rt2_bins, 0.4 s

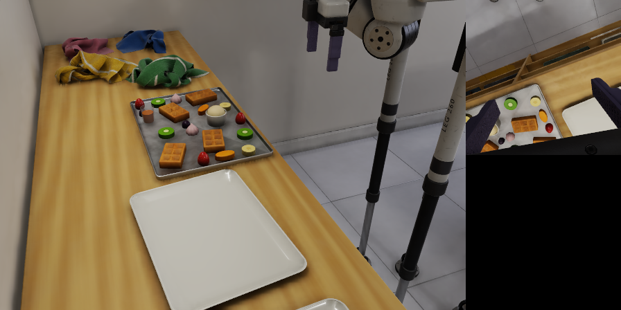R 467 125 271, 0 0 -100, 0 100 0, 110. Base. Camera 807 934 583, -15 -82 -55, -98 19 -2

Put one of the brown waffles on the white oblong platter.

0 128 128 128 128 128 128 0 136 131 128
